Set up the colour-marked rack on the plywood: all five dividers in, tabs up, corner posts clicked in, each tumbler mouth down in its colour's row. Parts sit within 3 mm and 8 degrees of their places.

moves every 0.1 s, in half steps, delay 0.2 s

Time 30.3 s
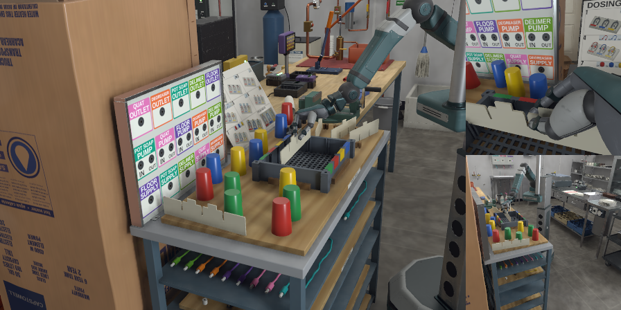C521 R553635641459570441414493551000t516539624i523553626m507552625e659537671

hold
hold
hold
R503498499501498503500
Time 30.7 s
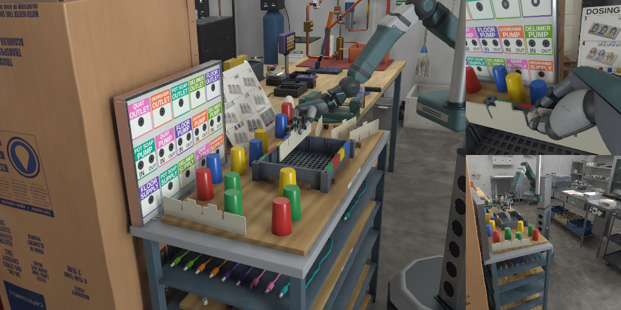C521 R553632641459570441414493551000t516539624i523553626m507552625e660536671

R503498499504496506500
R503498499504496506500
R503498499504496506500
R503502499
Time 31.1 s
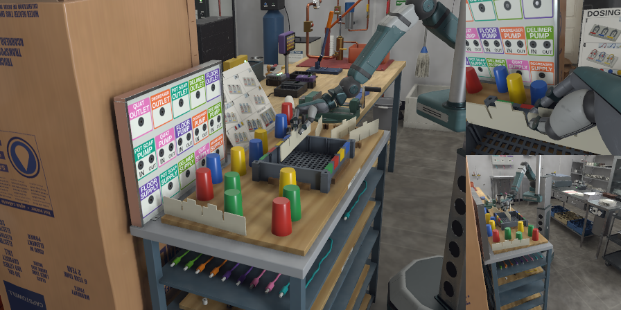C521 R554632641458570442414489549000t516539624i523553626m507552625e660536671

R503510499
R500524500
R500532500
R499522497
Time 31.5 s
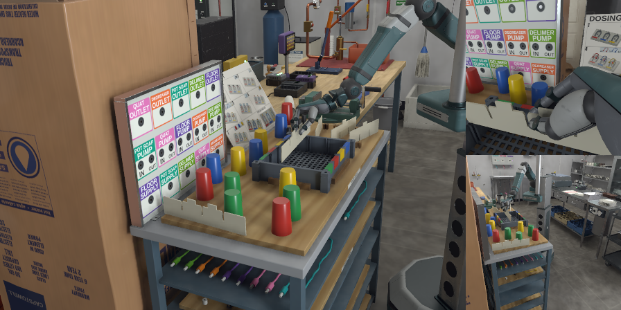C521 R554633641458570443413487548000t516539624i523553626m507552625e659537671

R497508495
hold
R501502498
hold
